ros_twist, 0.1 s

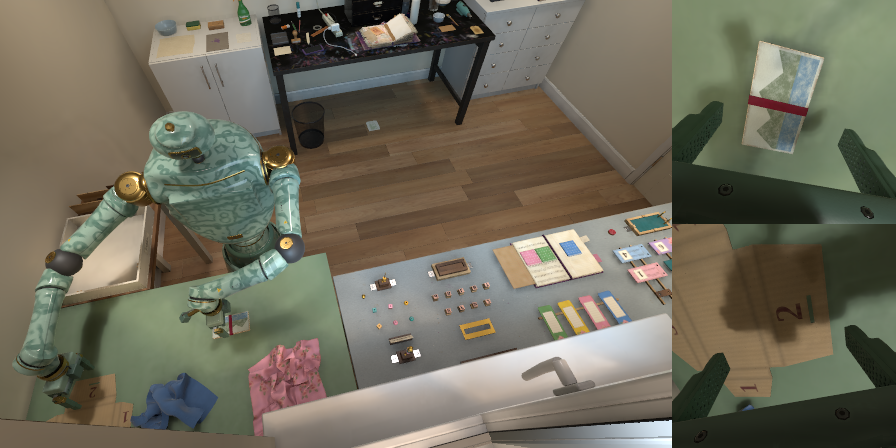R 608 -493 75, 22 0 -98, -98 0 -22, 110. L 480 -48 72, -2 -1 -100, -100 -4 2, 110. Base. Camera 918 304 1203, -54 8 -84, 20 98 -4

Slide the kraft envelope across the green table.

right_twist: {linear: {x: 0.000, y: 0.001, z: -0.007}, angular: {x: 0.00, y: 0.00, z: 0.00}}
right_gripper: {position: 0.110}
left_twist: {linear: {x: -0.005, y: 0.000, z: -0.011}, angular: {x: -0.04, y: -0.03, z: 0.00}}
left_gripper: {position: 0.110}
cmd_vel: {linear: {x: 0.000, y: 0.000}, angular: {z: 0.00}}
